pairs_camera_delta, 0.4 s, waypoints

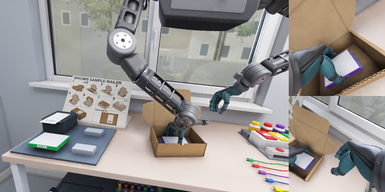R 363 70 645, -32 95 8, -22 -15 96, 40, tips 15 19 125, 21 74 126, 4 75 126, -13 75 122. L 156 230 649, -8 96 26, 12 27 -96, 78, tips 15 -1 125, 21 -93 125, 4 -94 125, -12 -94 121. Base. Camera 1230, 9 -96 -27

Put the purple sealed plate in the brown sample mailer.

R: position x=+0 y=+0 z=+0 grip=+1 thumb thumb_x=+0 thumb_y=+0 thumb_z=+0 index index_x=+0 index_y=+0 index_z=+0 middle middle_x=+0 middle_y=-1 middle_z=+0 ring ring_x=+0 ring_y=+0 ring_z=+0 | L: position x=+0 y=+0 z=+0 rotation rx=+0.4 ry=-0.1 rz=+0.2 grip=+9 thumb thumb_x=+0 thumb_y=+5 thumb_z=+0 index index_x=+0 index_y=-5 index_z=+0 middle middle_x=+0 middle_y=-6 middle_z=+0 ring ring_x=+0 ring_y=-5 ring_z=+0 | base forward=+0 left=+0 turn_left=+0.0
